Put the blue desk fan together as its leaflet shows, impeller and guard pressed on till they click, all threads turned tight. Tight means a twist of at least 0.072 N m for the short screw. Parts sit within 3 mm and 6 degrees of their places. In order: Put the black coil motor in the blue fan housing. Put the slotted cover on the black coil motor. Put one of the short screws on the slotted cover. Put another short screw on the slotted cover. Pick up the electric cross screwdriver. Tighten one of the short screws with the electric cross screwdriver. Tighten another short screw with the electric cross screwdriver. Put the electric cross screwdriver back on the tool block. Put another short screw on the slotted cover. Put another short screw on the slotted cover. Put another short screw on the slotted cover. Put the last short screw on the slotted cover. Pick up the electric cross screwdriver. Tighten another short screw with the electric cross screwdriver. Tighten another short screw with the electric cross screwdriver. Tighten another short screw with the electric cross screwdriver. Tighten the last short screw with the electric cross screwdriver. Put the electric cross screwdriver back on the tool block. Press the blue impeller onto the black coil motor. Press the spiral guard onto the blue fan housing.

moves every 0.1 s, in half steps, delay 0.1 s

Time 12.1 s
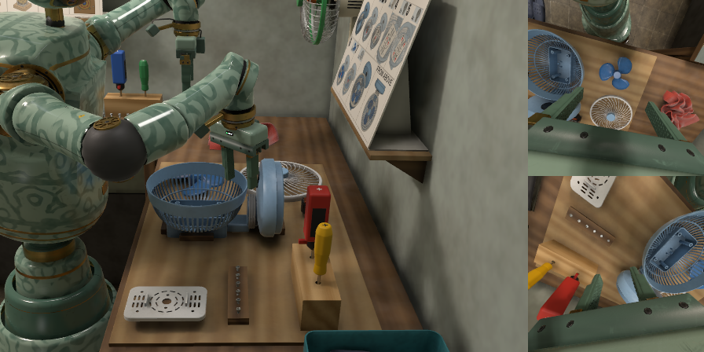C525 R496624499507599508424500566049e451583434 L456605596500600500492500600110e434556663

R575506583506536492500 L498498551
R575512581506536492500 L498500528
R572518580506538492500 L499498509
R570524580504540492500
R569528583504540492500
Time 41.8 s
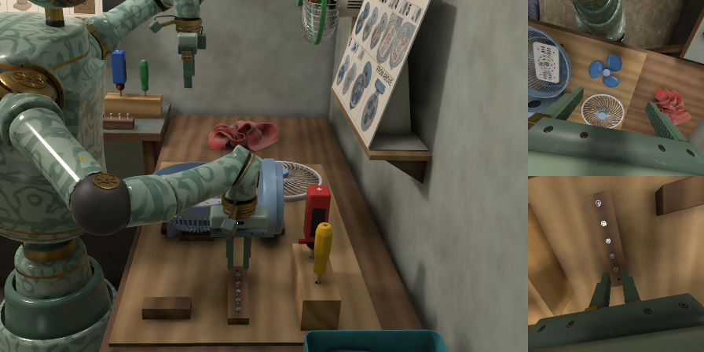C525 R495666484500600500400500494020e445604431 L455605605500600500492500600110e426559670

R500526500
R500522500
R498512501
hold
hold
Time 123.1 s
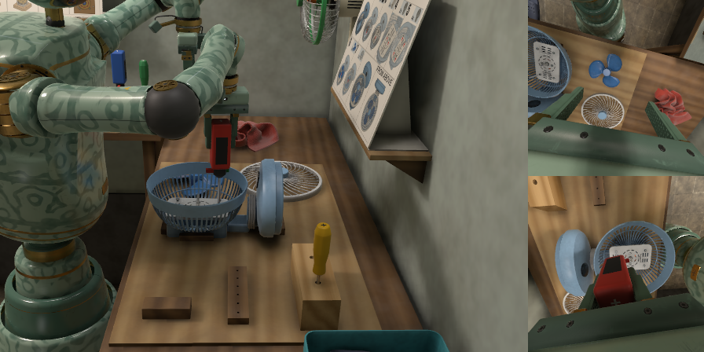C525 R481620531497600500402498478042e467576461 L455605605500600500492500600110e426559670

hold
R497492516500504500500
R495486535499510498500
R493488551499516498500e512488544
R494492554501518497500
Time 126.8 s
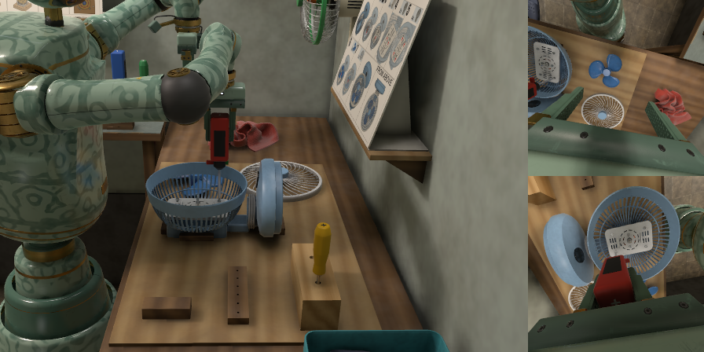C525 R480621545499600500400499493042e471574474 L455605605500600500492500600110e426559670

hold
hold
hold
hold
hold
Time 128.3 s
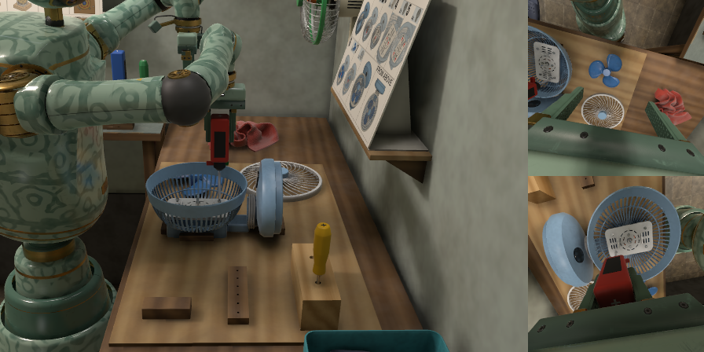C525 R480622545499600500400499492042e471575474 L455605605500600500492500600110e426559670

hold
R500504500502502499500
R500500500502498499500
R500498500502486499500
R498496501502476499500
R498488501502480499500
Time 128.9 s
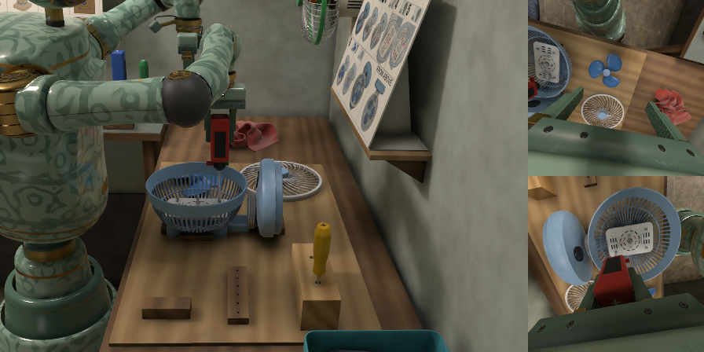C525 R480622545499600500401499486042e471575474 L455605605500600500492500600110e426559670

R498482501
R498484501
hold
hold
hold
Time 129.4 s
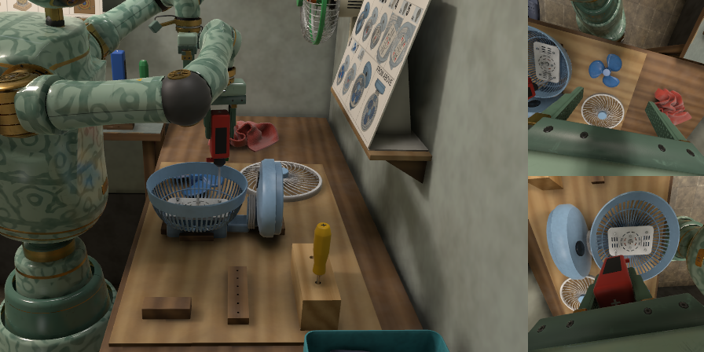C525 R480620545499600501403499477042e471575474 L455605605500600500492500600110e425559670

hold
R479492499500502500500
R457488497500508500500
R435488494500512500500e495482491
R420490494500514500500
R421494496500516500500
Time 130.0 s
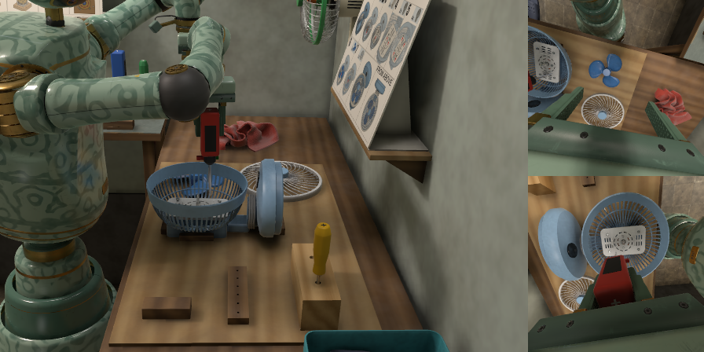C525 R472618545500600501402500482042e470572472 L455605605500600500493500600110e426559670

R431494495501514502500
R446496496501510502500
R459496496500508500500
R476498497
hold
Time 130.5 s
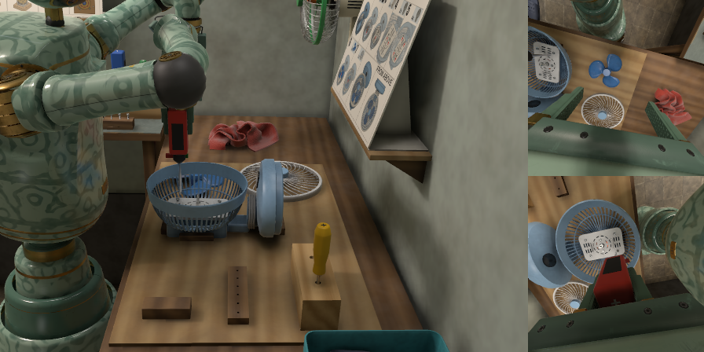C525 R456618543500600501400500493042e469566472 L455605605500600500492500600110e426559670

R498498501
hold
hold
hold
hold
R499506503
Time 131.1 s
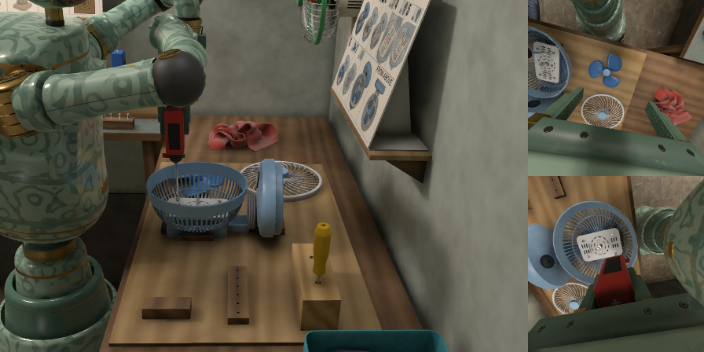C525 R454618543500600501400500494042e469566472 L455605605500600500492500600110e426559670

R499516503
R499518503
R498516501
R500514500502500499500
R500518500
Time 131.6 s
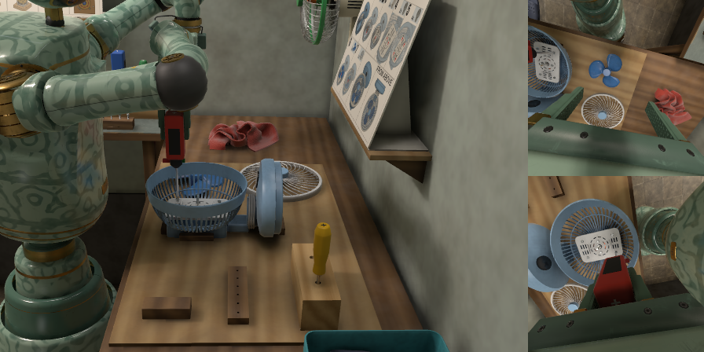C525 R454621544500600500400500494042e469568473 L455604605500600500493500600110e426558670

R500520500
hold
hold
hold
R501520502
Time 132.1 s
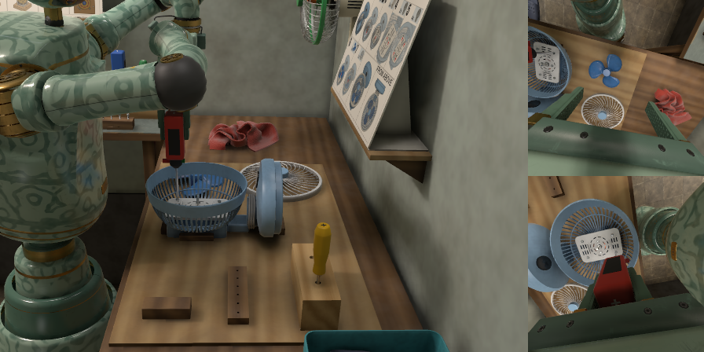C525 R454621544500600500400500494042e469568473 L455605605500600500493500600110e426559670

hold
R500520500
R500520500
hold
R501520502
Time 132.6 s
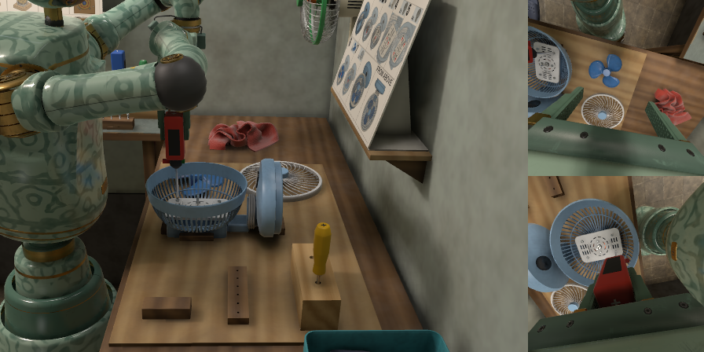C525 R454621544500600500400500494042e469568473 L455605605500600500492500600110e426559670

hold
R500520500
R500520500
hold
hold
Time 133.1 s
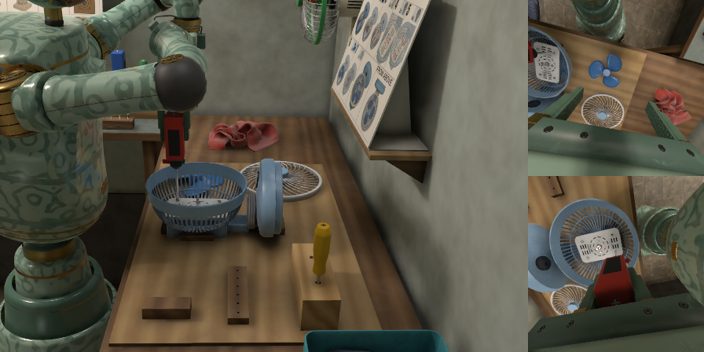C525 R454621544500600500400500494042e469568473 L455605605500600500492500600110e426559670

R501520502
hold
hold
R500520500
hold
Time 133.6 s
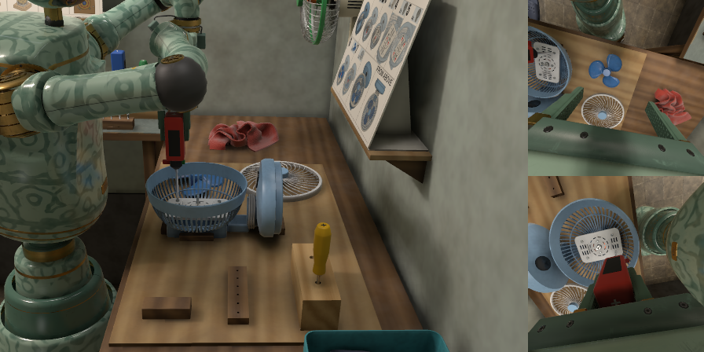C525 R454622544500600500400500494042e469568473 L455605605500600500492500600110e426559670

hold
hold
hold
hold
hold
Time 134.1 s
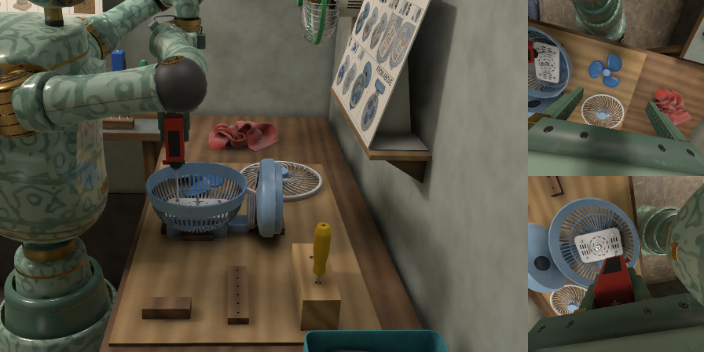C525 R454622544500600501400500493041e469569473 L455605605500600500492500600110e426559670

hold
hold
hold
hold
hold
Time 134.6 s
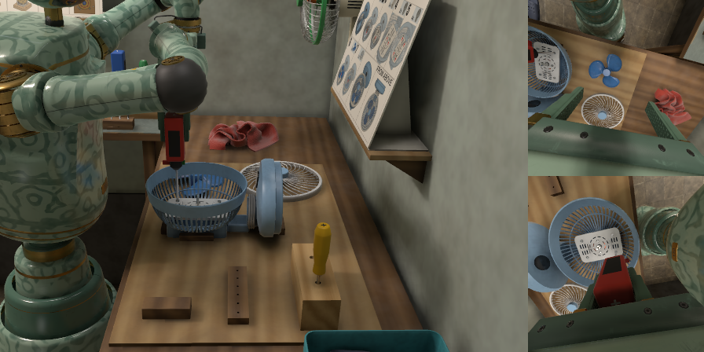C525 R454622544500600501400500493042e469569473 L455604605500600500492500600110e426559670

hold
hold
hold
R500506500503502501500
R500500500503498501500
R500498500501486502500e504518499
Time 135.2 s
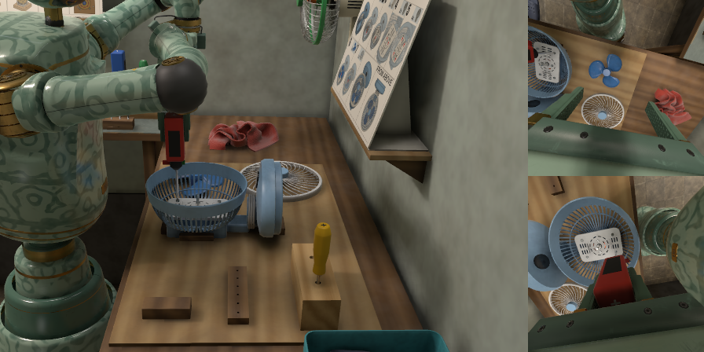C525 R454622544500600501400500491042e469569473 L455605605500600500492500600110e426559670

R500496500501474502500
R498488501503480501500
R498482501502492499500
R498484501500498500500
hold
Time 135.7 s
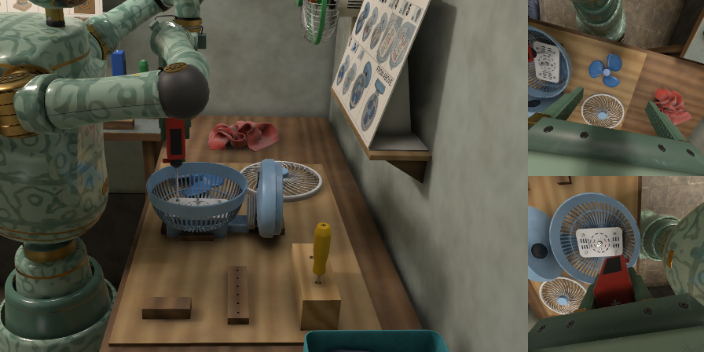C525 R454620544499600502402500478042e470571472 L455604605500600500493500600110e426559670

hold
hold
hold
R499494484500506500500
R500490466500512500500
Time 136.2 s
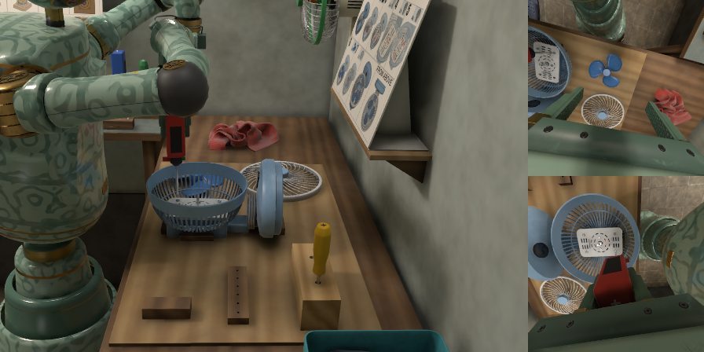C525 R454620543499600501402499478042e470570473 L455605606500600500492500600110e426559670

R499490452499516498500
R499492446497518499500
R500496454497516499500
R500498466498514501500
R498498482
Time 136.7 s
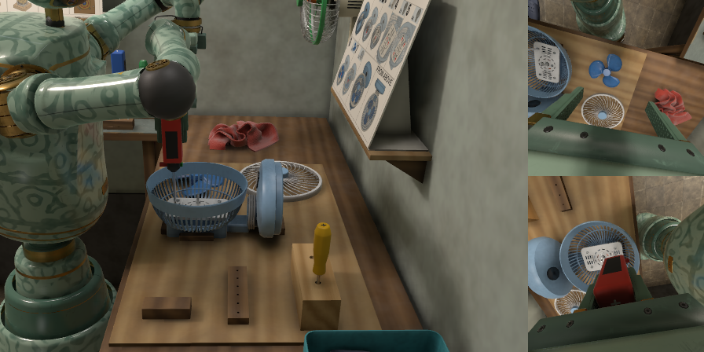C525 R454618532500600501400500491042e466567461 L455605605500600500493500600110e426559670

hold
hold
hold
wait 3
R500504500
R501510502
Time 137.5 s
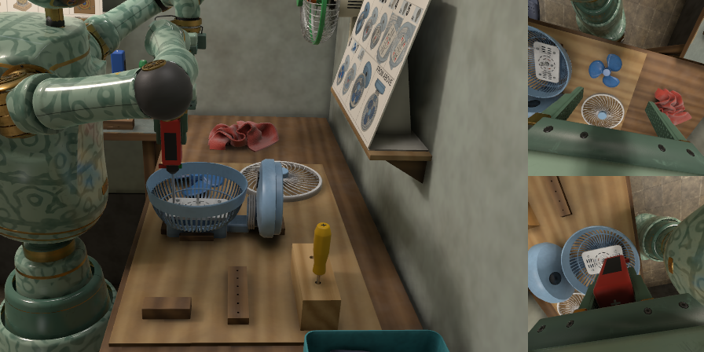C525 R454618530500600500400500494042e465567459 L455605605500600500492500600110e426559670

R501512502
R500510500
R498510501
R498512501
R498512501502500499500
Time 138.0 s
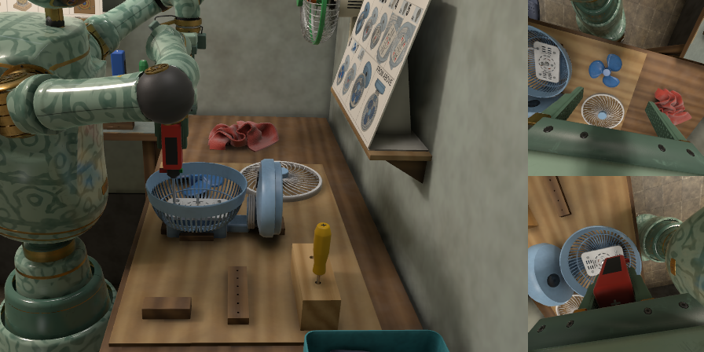C525 R455621530500600499400500494042e465569459 L455605605500600500493500600110e426559670

R500512500
hold
hold
R500514500
hold
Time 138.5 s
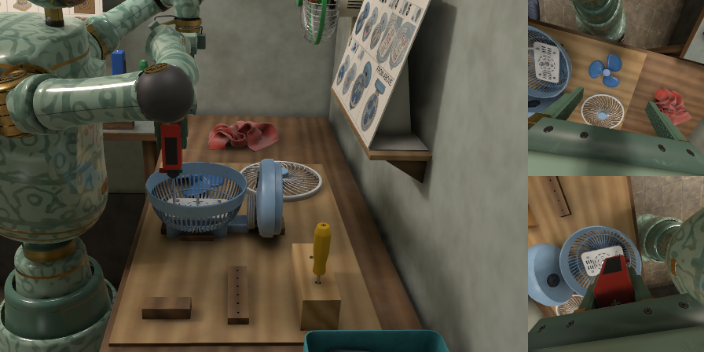C525 R455621530500600499400500494042e466569459 L455605605500600500493500600110e426559670

hold
hold
hold
hold
hold
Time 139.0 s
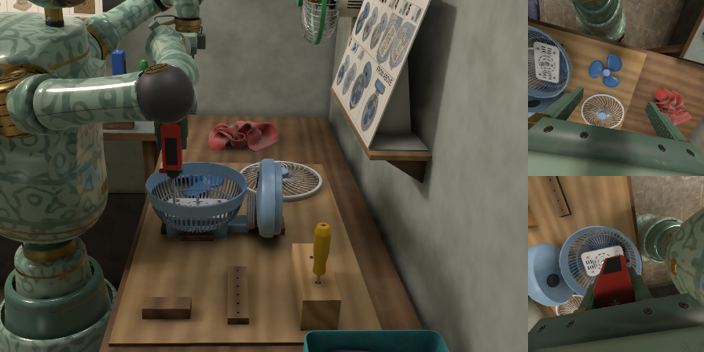C525 R455621530500600499400500494042e466569459 L455605605500600500492500600110e426559670

hold
R500512500
hold
R500512500
hold
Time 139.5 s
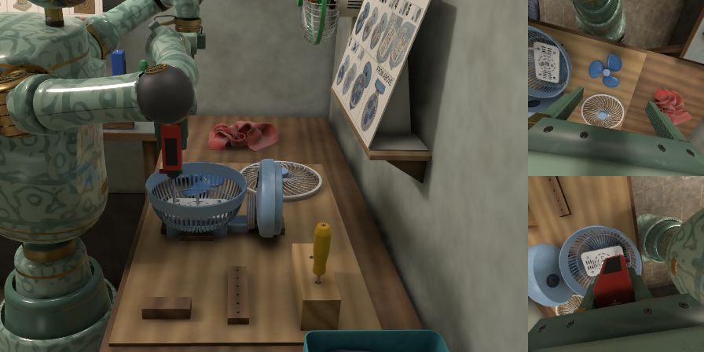C525 R455622530500600499400500494042e466569459 L455605605500600500492500600110e426559670

R500512500
hold
R500512500
hold
hold
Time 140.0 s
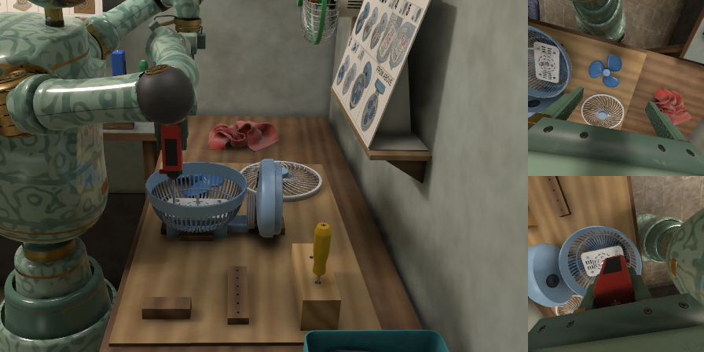C525 R455622530500600499400500494042e466569459 L455605605500600500492500600110e426559670

hold
hold
hold
hold
hold
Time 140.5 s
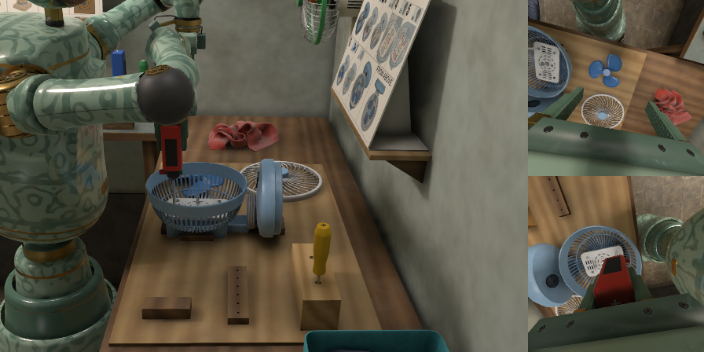C525 R455622530500600499400500494042e466570459 L455605605500600500492500600110e426559670

hold
hold
hold
hold
hold
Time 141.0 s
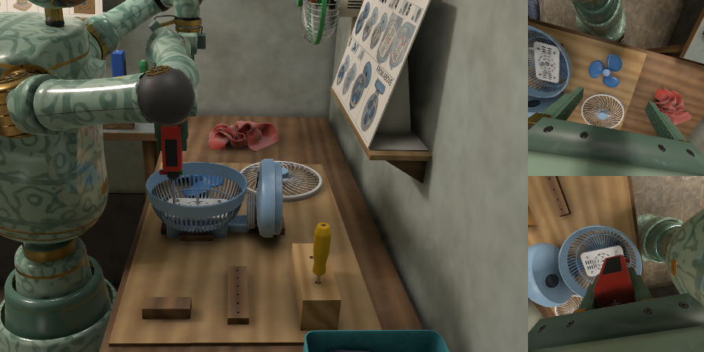C525 R455622530500600499400500494042e466570459 L455605605500600500492500600110e426559670

hold
hold
hold
hold
hold
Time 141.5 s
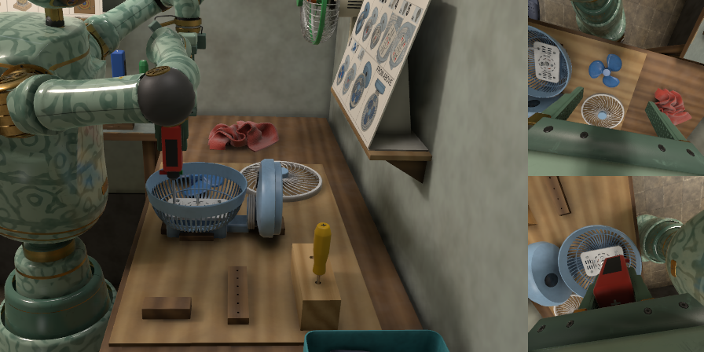C525 R455622530500600499400500492042e466570459 L455605605500600500492500600110e426559670

R500504500502502499500
R500498500502498499500
R498498501502486499500
R498496501502474499500
R498488501502480499500
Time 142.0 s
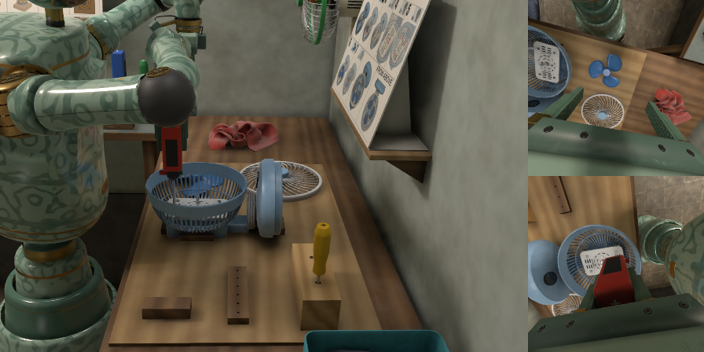C525 R455622530500600499401500487042e466570459 L455605605500600500493500600110e426559670

R498480501502492499500
hold
R500494500
hold
hold
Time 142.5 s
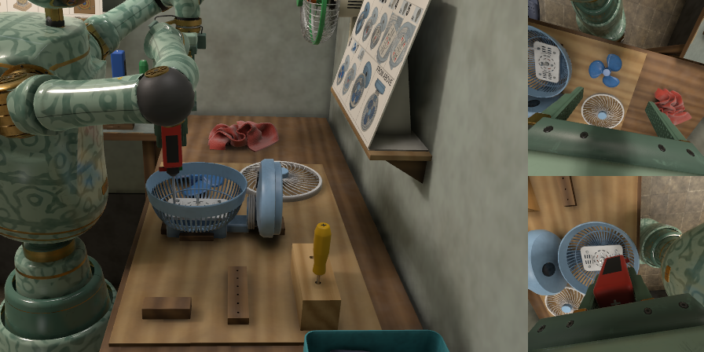C525 R454620530501600500402501478042e465570459 L455605605500600500492500600110e426559670

hold
R498466501e496482501 L501528496500502500460
R503436497 L505560490500502500460
R530432482 L506584486500504500462
R560442464498502501500 L507596483
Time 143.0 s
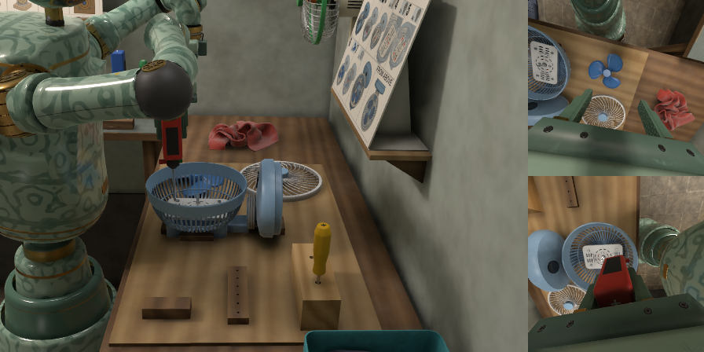C525 R455613530500600500402501478042e464566459 L456611605500600501493499600070e427561670

R581452451498504501500 L508600480500504500500
R588460448500504500500 L509600482498506501500
R590470446500504500500 L507600483497506499500
R590476446499504498500 L508598485499504498500
R593484445499504498500e498514488 L508594485499504498500
